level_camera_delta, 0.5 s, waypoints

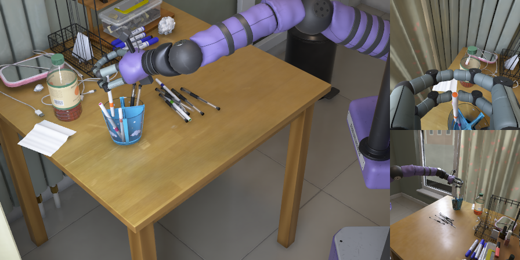R -249 815 1174, -86 38 35, 37 -2 93, 0, tips 18 -8 130, 18 5 130, -18 10 130, -18 -11 130. Camera 1049, -1 65 76, 100 2 0

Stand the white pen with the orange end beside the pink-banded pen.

R496571500501500491500t500501500i500498498m500496498r500503498
